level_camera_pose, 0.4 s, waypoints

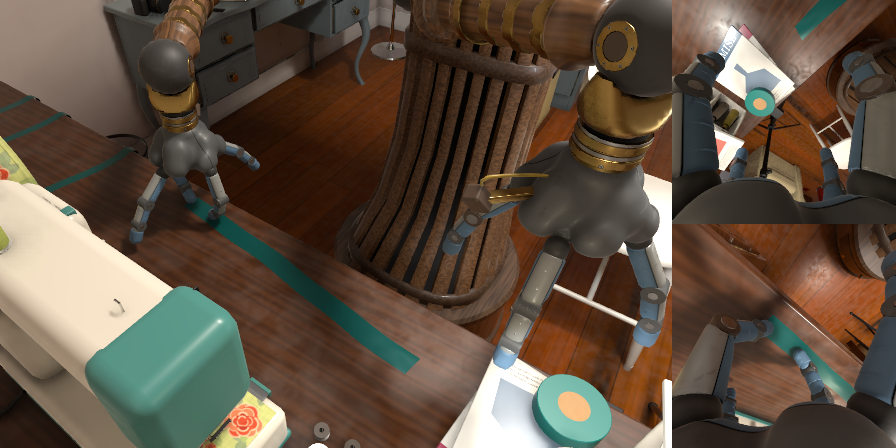R -261 621 705, 0 100 0, 76 0 -65, 49, tips 0 -34 179, 141 0 160, 0 34 178, -141 0 160. L 236 425 347, 0 100 0, -81 0 58, 195, tips 0 110 179, 110 0 179, 0 -110 179, -110 0 179. Camera 1409, 0 69 72, 100 0 0
R435655426500600500576500435049t500500500i500500500m500500500r500500500 L559606337500600500419500558195t500500500i500500500m500500500r500500500

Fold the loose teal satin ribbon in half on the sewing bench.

R435656427500600500576500435041t500504500i505500497m500496500r495500497
